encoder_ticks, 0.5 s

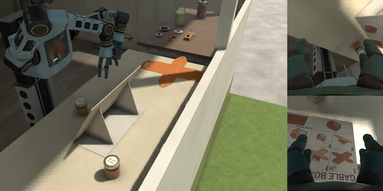R joints 144 8 -127 97 -35 69 149, 411 -9 258, 0 0 -100, 0 100 0, 112, tips 19 -66 131, 19 66 131, -19 66 131, -19 -66 131. L joints 56 82 -42 129 -65 93 -8, 332 236 214, -12 -36 -92, 57 -79 24, 112, tips 19 66 131, 19 -66 131, -19 -66 131, -19 66 131. Torso joints 669. Base. Camera 945 -1030 905, -26 77 -58, 95 32 1
3685,2139,598,3152,1648,2829,3743,112,19,-66,131,19,66,131,-19,66,131,-19,-66,131,2690,2980,1565,3512,1309,3104,1956,112,19,66,131,19,-66,131,-19,-66,131,-19,66,131,669,0,0,2048

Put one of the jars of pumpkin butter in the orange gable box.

3686,2139,600,3150,1649,2832,3742,112,19,-66,131,19,66,131,-19,66,131,-19,-66,131,2989,2731,1298,3518,1270,3198,2245,112,19,66,131,19,-66,131,-19,-66,131,-19,66,131,667,0,0,2048
